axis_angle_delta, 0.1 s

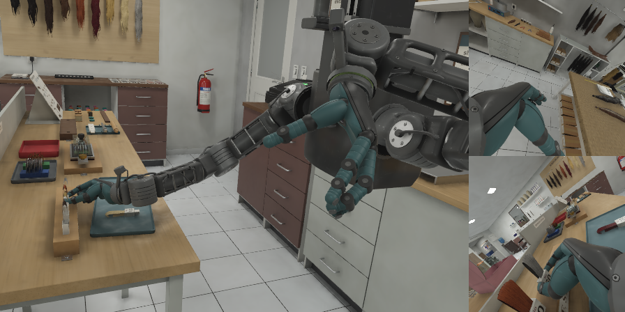R 740 -263 62, 95 2 -33, 2 -100 1, 13, tips 16 27 124, 16 64 125, 7 45 63, -10 44 55. L 453 456 380, 81 1 -59, 25 -91 33, 96, tips 15 12 123, 21 -106 124, 4 -106 125, -13 -107 122. Base. Camera 692 825 512, -37 -89 -28, -93 36 8

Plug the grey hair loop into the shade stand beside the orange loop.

right position: 0.0 0.0 0.0; rotation: -0.07 -0.96 -0.27 0.1; gripper: 0.0; thumb: 0.0 1.3 -0.3; index: 0.1 -1.3 -0.4; middle: 0.0 0.0 0.0; ring: 0.0 0.0 0.0
left position: 0.0 0.0 0.0
base: 0.0 0.0 0.0
